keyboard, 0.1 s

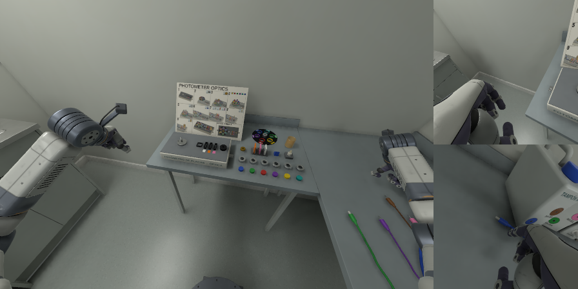R 719 539 358, -3 99 11, 91 7 -41, 36, tips 17 27 107, 22 114 121, 6 44 74, -10 40 66, -21 39 59. L -342 384 399, 22 96 20, 67 0 -75, 13, tips 17 -27 106, 17 -67 108, 7 -44 74, -10 -40 66, -21 -39 59. Base. Head 0 43. Camera 580, 0 68 73, 100 0 0

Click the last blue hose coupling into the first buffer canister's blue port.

R> x1
